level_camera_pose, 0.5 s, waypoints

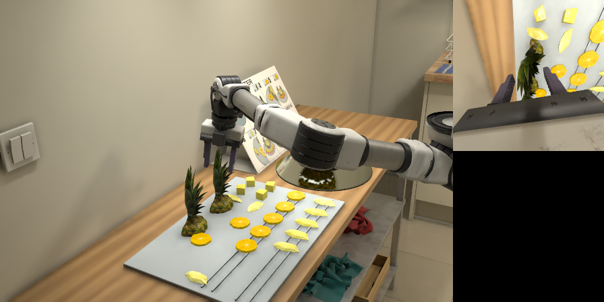R -44 568 1238, -15 99 4, 95 15 -26, 60. Base. Camera 718, -2 39 92, 100 4 0
R489642559485599504595515474060 B500500500

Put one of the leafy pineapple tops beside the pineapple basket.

R489644559486599503595515473057
